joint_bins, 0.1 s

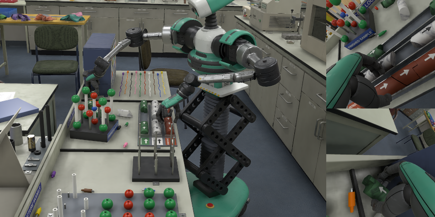R joints 88 53 -97 87 -126 98 -70, 529 -386 834, -16 -4 -99, 23 -97 0, 30, tips 15 24 124, 24 70 125, 7 70 125, -10 40 63, -21 39 57. L joints 93 75 -107 137 45 -50 48, 397 164 849, 0 4 -100, -87 49 2, 44, tips 15 -18 125, 24 -75 125, 7 -78 126, -10 -40 66, -21 -39 58. Torso joints 234. Base. Camera 1365 1590 1562, -51 -78 -36, -84 54 3

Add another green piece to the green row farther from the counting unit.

129 122 131 125 134 139 138 42 128 127 129 128 129 129 128 129 129 128 128 128 128 127 128 131 131 130 126 136 129 120 113 128 128 128 128 128 128 128 128 128 128 128 128 128 128 128 128 128 128 128
